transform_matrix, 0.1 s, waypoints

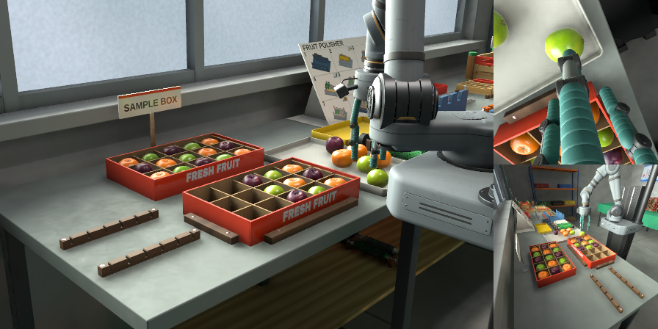R 339 -73 88, 0 1 -100, -97 -25 0, 61. Base. Camera -337 1021 497, 66 -67 -33, -71 -71 1
matrix: 0.245 -0.969 0.000 0.339 -0.969 -0.245 0.012 -0.073 -0.012 -0.003 -1.000 0.088; gripper: 0.061
base: 0.000 0.000 0.000

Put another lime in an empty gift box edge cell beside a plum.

matrix: 0.262 -0.965 -0.006 0.336 -0.965 -0.262 0.007 -0.104 -0.008 0.004 -1.000 0.080
